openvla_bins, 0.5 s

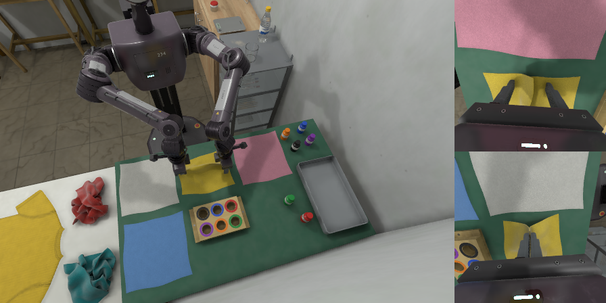R -200 87 985, -2 51 86, -24 -84 49, 2. L -15 64 1075, -3 46 89, 24 86 -44, 65. Base. Camera 996, 3 -46 -89

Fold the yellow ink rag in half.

128 128 128 128 128 128 0 128 129 128 127 128 128 117 128 128 128
